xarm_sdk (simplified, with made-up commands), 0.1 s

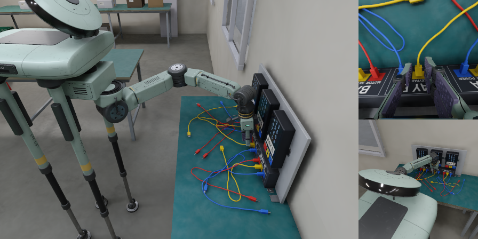R 842 65 66, 20 1 -98, -6 100 0, 25. Base. Camera 673 -767 777, -15 79 -59, 99 17 -2
arm.set_servo_cartesian([842.1, 65.3, 66.1, 179.9, 11.5, -176.5])
arm.set_gripper_position(176)
base.move(0.0, 0.0, 0.0)

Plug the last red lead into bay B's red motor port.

arm.set_servo_cartesian([816.6, 58.4, 82.6, 179.9, 11.5, -197.5])
arm.set_gripper_position(155)
base.move(0.2, 0.0, 0.0)
